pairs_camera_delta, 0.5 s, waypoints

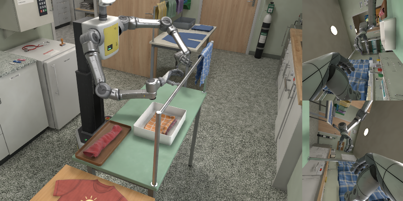R 209 -144 1822, 97 21 15, 11 -86 49, 59, tips 12 13 134, 25 88 136, 6 88 135, -12 89 131. L 310 -268 2035, 66 56 -50, 51 14 85, 60, tips 12 -13 134, 25 -89 135, 7 -89 135, -12 -89 131. Base. Camera 1847, 4 -86 -51

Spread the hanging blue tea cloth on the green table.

R: position x=+42 y=+4 z=-22 rotation rx=-25.9 ry=+3.7 rz=-14.9 grip=+1 thumb thumb_x=+0 thumb_y=+0 thumb_z=+0 index index_x=+0 index_y=+0 index_z=+0 ring ring_x=+0 ring_y=+0 ring_z=+0 | L: position x=+40 y=+6 z=-29 rotation rx=+4.9 ry=+17.1 rz=-22.5 grip=+1 thumb thumb_x=+0 thumb_y=+0 thumb_z=+0 index index_x=+0 index_y=+0 index_z=+0 middle middle_x=+0 middle_y=+1 middle_z=+0 ring ring_x=+0 ring_y=+0 ring_z=+0 | base forward=+0 left=+0 turn_left=+0.0
